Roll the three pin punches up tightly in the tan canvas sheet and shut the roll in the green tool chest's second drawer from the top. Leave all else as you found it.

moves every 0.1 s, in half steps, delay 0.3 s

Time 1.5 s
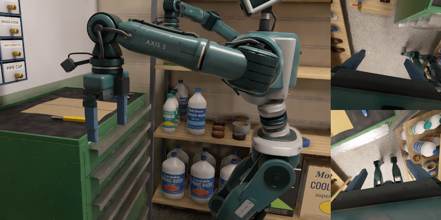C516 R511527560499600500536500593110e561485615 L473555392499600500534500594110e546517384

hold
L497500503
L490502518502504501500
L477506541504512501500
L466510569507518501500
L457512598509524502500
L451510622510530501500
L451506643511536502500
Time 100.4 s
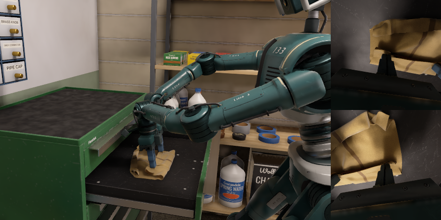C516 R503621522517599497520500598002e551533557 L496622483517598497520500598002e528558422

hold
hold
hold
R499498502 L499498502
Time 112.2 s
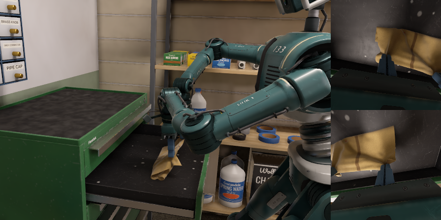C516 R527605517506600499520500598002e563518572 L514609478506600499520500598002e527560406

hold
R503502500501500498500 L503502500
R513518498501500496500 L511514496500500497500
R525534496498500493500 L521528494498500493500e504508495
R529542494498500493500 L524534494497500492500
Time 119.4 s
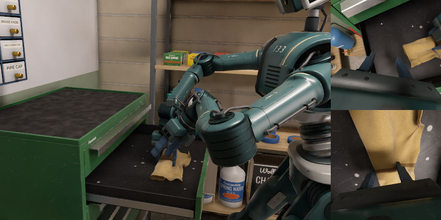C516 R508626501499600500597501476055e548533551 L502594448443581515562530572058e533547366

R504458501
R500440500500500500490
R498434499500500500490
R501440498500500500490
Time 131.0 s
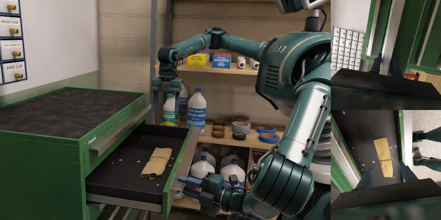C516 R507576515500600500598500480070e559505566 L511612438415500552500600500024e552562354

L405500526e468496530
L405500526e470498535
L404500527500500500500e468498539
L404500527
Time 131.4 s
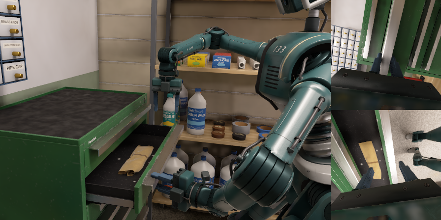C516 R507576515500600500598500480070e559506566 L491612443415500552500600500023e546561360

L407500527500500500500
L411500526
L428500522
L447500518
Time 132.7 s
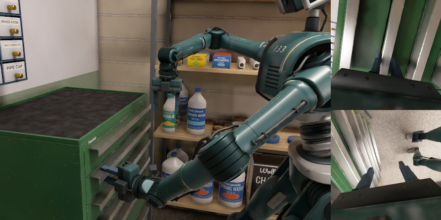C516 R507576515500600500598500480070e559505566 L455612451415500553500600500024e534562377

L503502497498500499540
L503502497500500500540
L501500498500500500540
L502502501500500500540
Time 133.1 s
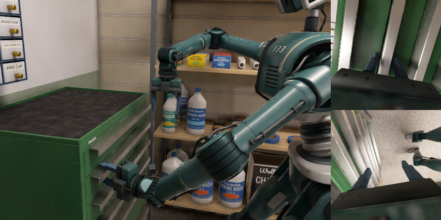C516 R507576515500600500598500480095e559505566 L454612452415500553500600500049e534561378

L500500500500500500539
hold
hold
hold
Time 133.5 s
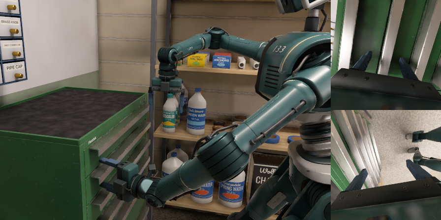C516 R507576515500600500598500480109e559505566 L455612451415500553500600500085e534562378

hold
L501500498
hold
L514500491
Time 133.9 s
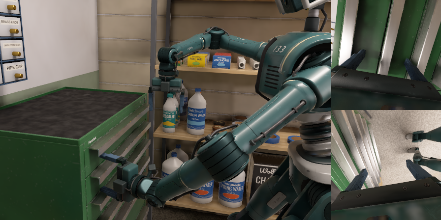C516 R507576515500600500598500480109e559505566 L455612451415500553500600500110e534562378

L533500481
L551498470
L561494461
L569490454
L576488450500500500500e530480439
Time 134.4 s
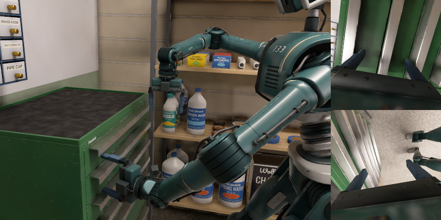C516 R507576515500600500598500480109e559505566 L459612449415500553500600500110e536561372

L561490461e523482453
L530494481
hold
hold
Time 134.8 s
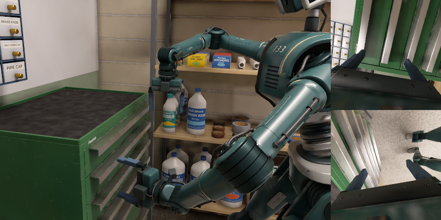C516 R507576515500600500598500480109e559505566 L474610439415501552500600500110e543557360

L500500500
hold
hold
hold
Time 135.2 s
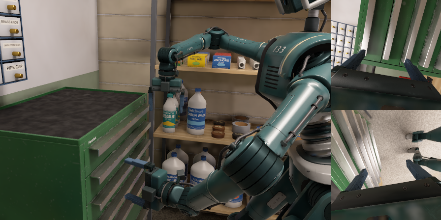C516 R507576515500600500598500480109e559505566 L476609438415500553500600500110e543557359

hold
hold
hold
hold
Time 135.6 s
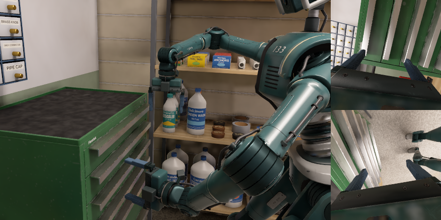C516 R507576515500600500598500480109e559505566 L477609438415500553500600500110e543557359

hold
hold
hold
hold
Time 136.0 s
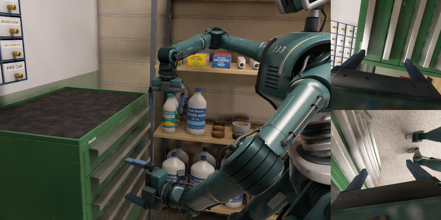C516 R507576515500600500598500480109e559505566 L477609438415500553500600500110e543557359

done
